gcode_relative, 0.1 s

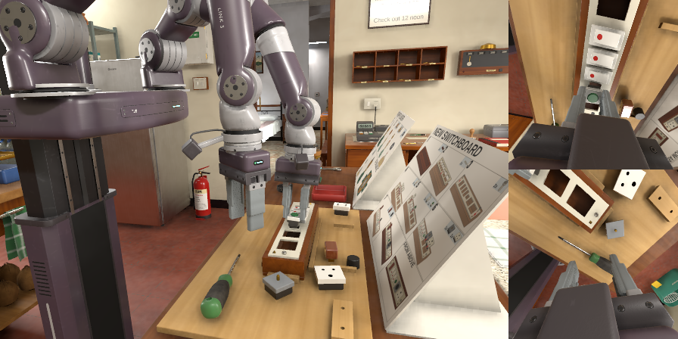R 388 -147 143, 0 0 -100, 74 -68 0, 55. L 451 22 88, -7 -8 -99, 100 -2 -7, 27. Base. Camera 551 -662 363, -26 93 -24, 96 26 -3

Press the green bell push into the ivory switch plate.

T2 G91 G1 X0.5 Y0.6 Z-1.2 A0.0 B0.0 C0.0 S0.0
